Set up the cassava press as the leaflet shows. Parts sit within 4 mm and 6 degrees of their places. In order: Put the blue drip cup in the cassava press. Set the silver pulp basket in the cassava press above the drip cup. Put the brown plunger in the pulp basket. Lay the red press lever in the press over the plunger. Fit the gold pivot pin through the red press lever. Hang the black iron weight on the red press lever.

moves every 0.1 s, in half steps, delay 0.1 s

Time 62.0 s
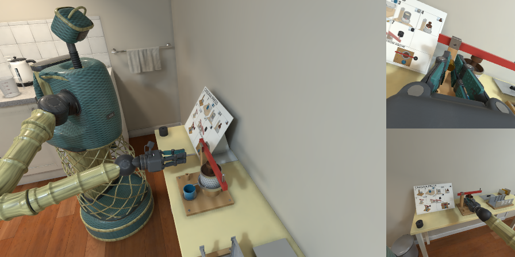C533 R479651432595509531531496405014e315651366

R500496500509508488500
R500498497507506492500
Re498518507
hold
hold
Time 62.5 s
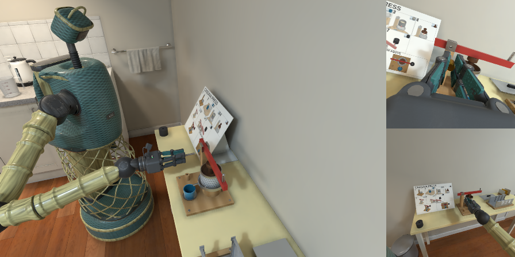C533 R479650431596500527527500404013e313665370

R508488507
R514476512
R520478513
R521484512
R519492508
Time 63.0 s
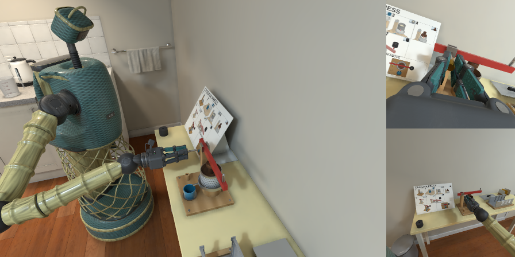C533 R482646433596500527527500404013e317664370

R518496507
R518498507
R518498507
R516498505
R516500505500502500500
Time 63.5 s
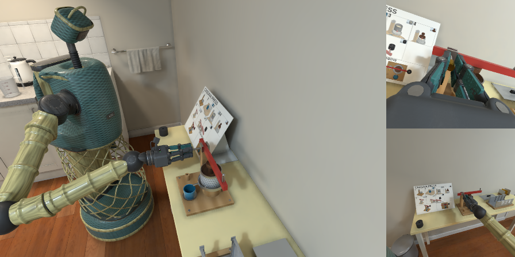C533 R487646435596500527527500404013e323665370

R516500505
R518500507
R520500507
R520500507
R522500506
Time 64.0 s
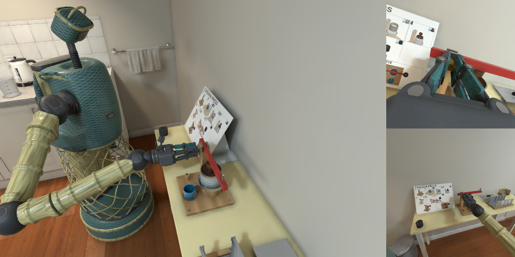C533 R492646436597500526526500403013e328667371

R520500507
R514500505
hold
hold
hold
hold
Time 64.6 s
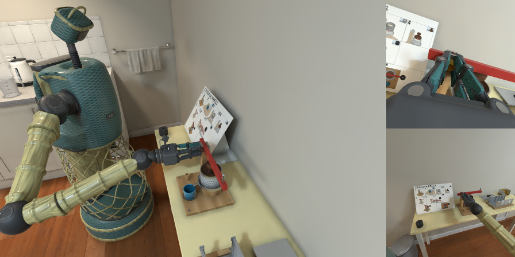C533 R495646437597500526526500403014e333667372

R501500502500500500520
hold
hold
hold
R498498501
hold
